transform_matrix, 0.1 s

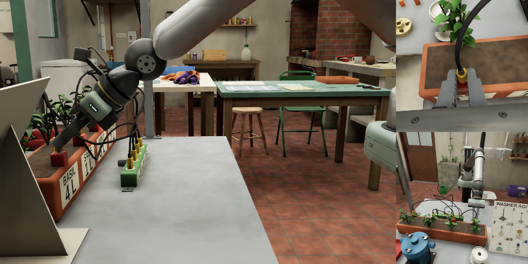R 823 135 136, 75 0 -67, 0 -100 0, 13. Base. Camera 579 821 316, -2 -97 -24, -100 3 -1
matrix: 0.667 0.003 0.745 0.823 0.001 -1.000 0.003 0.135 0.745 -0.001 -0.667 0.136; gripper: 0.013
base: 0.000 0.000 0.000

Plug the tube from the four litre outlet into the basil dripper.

matrix: 0.703 0.002 0.711 0.819 0.002 -1.000 0.002 0.135 0.711 0.000 -0.703 0.103; gripper: 0.000
